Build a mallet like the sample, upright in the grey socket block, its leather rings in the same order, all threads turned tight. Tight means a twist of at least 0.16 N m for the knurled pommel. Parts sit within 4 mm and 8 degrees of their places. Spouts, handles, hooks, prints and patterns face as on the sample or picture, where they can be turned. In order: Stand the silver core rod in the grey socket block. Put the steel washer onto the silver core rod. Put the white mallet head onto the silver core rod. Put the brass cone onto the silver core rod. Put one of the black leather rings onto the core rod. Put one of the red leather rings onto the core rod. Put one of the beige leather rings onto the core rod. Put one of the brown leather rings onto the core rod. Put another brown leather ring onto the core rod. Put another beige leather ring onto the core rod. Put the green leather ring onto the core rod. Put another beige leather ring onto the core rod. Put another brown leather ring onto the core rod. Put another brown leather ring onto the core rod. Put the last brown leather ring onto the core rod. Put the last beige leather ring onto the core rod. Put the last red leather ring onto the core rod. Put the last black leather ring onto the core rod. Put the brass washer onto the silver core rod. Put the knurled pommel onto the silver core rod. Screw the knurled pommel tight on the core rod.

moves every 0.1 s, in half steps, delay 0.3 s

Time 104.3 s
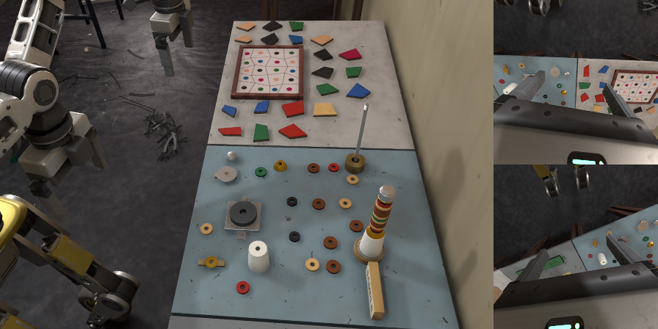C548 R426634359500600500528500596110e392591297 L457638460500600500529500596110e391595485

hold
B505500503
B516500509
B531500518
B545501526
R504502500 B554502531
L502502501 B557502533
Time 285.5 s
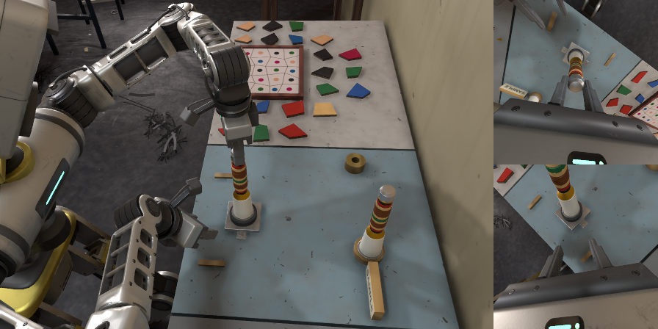C548 R471684373537582544576500436050e453625278 L490656396500600500483500598028e463617461

hold
hold
L500500500500546500500
L500500500500584500500
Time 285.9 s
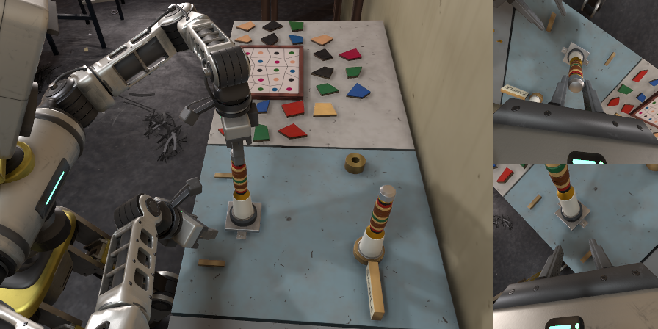C548 R471684373537582544576500436050e453625278 L490656396500600500483500599028e463617461

L500500500500566500500
hold
hold
hold
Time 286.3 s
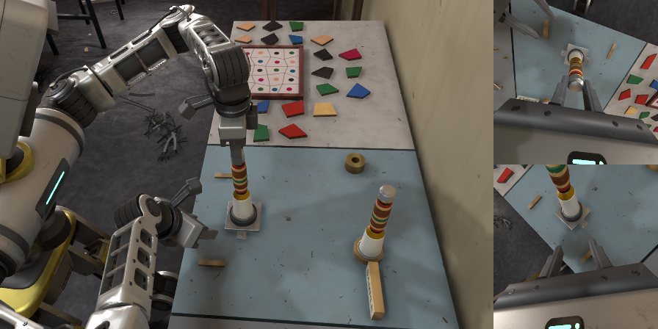C548 R471684373537582544576500436050e453625278 L490656396500600500512500599028e463619461

L499500502500506500540
L499500502500506500540
L500500500500504500520
hold
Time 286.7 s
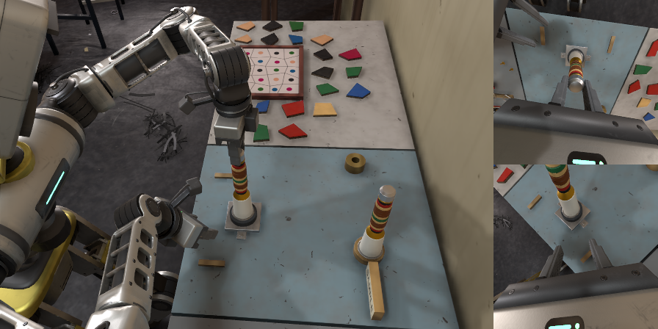C548 R471684373537582544576500436050e453625278 L490656396500600500522500597034e463619461

L500496500
L500488500
L500472500e496478495
L500454500e488454494
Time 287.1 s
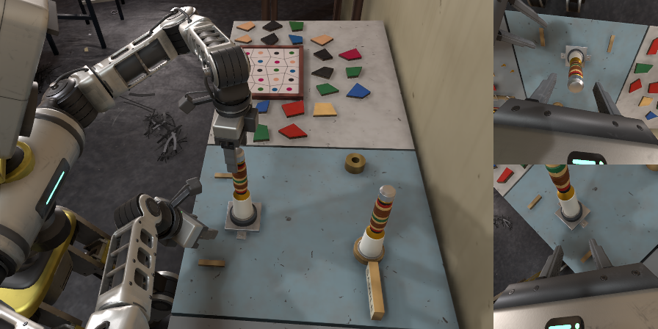C548 R471684373537582544576500436050e453625278 L490656396500600500525500597070e463619461

L495440513e474442502
L487430534e462444517
L483440550e460462529
L481462555e462482539
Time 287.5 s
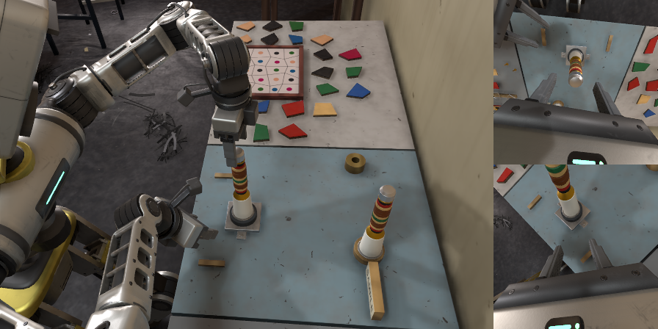C548 R471684373537582544576500436050e453625278 L490650396500600500525500597070e462614460

L483484550e466490534
L489494535e474492525
L494498517e485496512
L497498505
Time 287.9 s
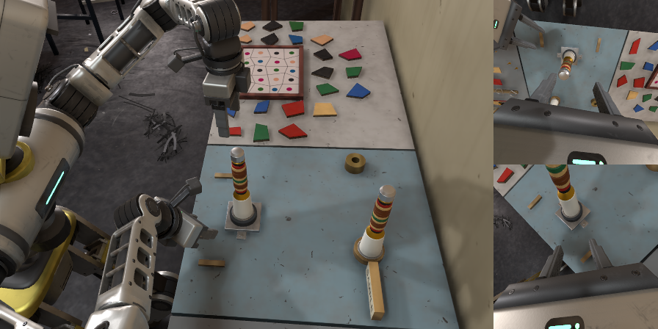C548 R471684373537582544576500436050e453625278 L487638406500600500525500597070e454606466

hold
hold
hold
hold
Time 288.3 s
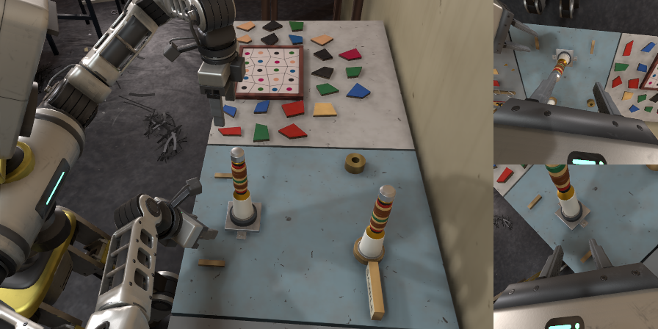C548 R471684373537582544576500436050e452625278 L485637410500600500525500597070e450605469

hold
hold
hold
hold
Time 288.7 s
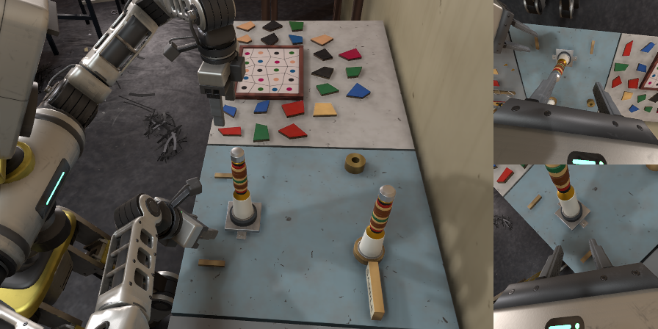C548 R471684373537582544576500436050e452625278 L485637410500600500525500597070e450605469

hold
hold
hold
hold
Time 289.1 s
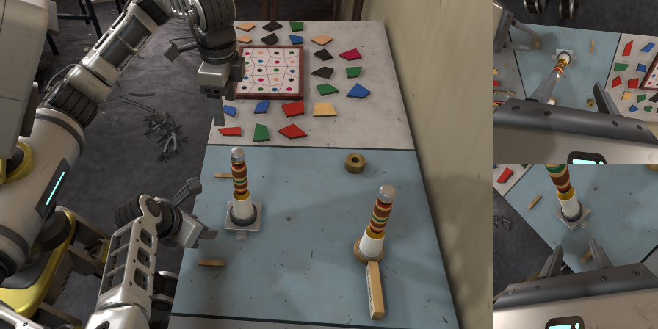C548 R471684373537582544576500436050e452625278 L485637410500600500525500597070e450605469

done
